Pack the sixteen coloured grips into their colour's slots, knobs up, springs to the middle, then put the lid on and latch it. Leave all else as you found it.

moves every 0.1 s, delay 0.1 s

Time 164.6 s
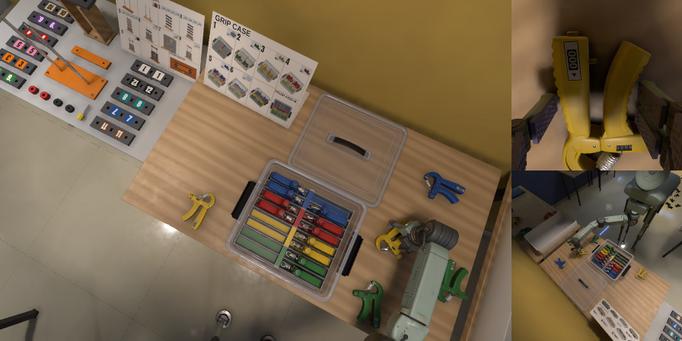C576 R630766253501600500550500413076e580702178

R500487500
R500475499501498500500
R502470494503488500500
R504474487506476499460
R506483481510470498500
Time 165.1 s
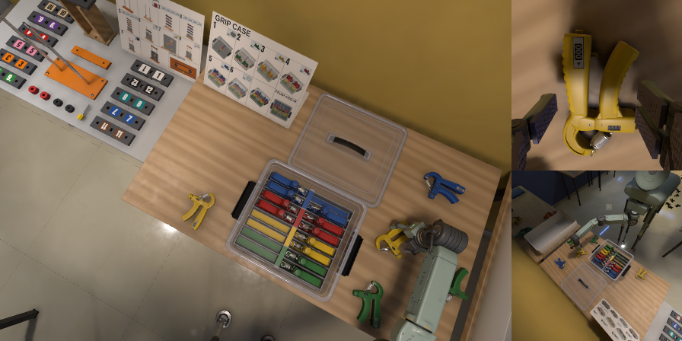C576 R631755251501600505564503424075e581696172

R507490478513468499500
R506495477515468499500
R505497479517468499500
R504498481518469499500
R503498483518470500500
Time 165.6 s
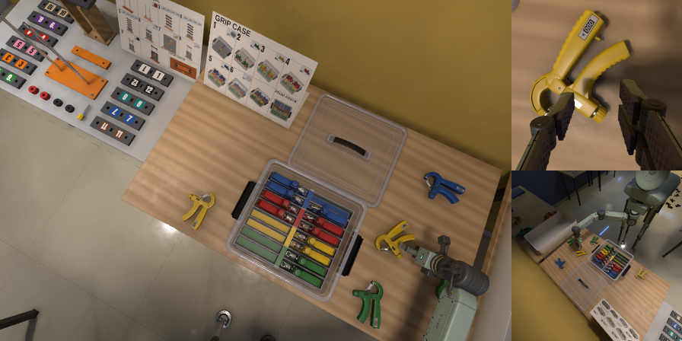C576 R634752240494595532596515475036e585702147

R501498485519471500500
R500498487521472500500
R499498490522473500500
R498498492523474500500
R497499494524477500500
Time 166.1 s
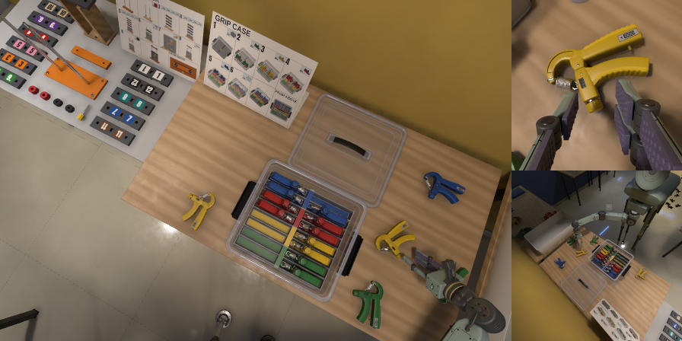C576 R634750234474580555596514525036e585713138

R497500496524479500500
R497501498520484500500
R497502501514490500500
R499502501507495500500
hold
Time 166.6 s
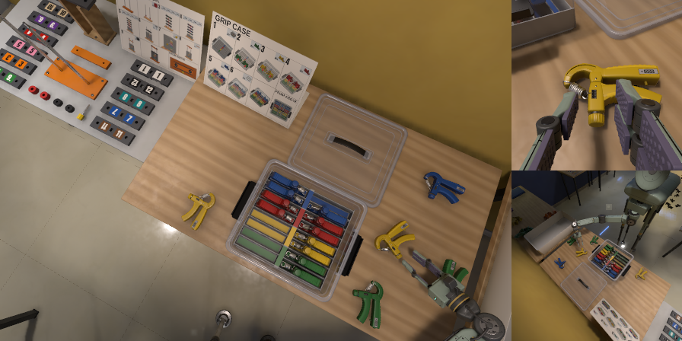C576 R632751232456557569584499555036e584724141

hold
hold
R497509505
R494519509
R492526511
